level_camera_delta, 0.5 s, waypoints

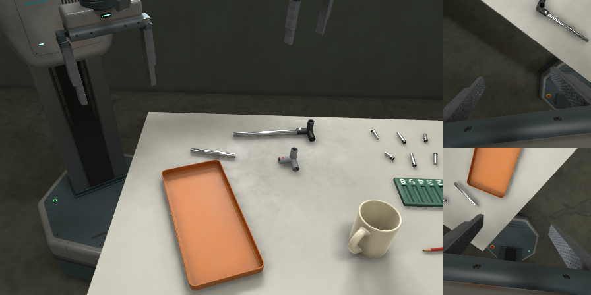R -203 390 626, 0 100 0, -86 0 -51, 128. L 237 448 1000, -6 100 -3, -76 -7 -64, 128. Camera 665, 0 66 75, 100 0 0

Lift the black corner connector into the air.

R500500500500500500500 L505549504499472515500
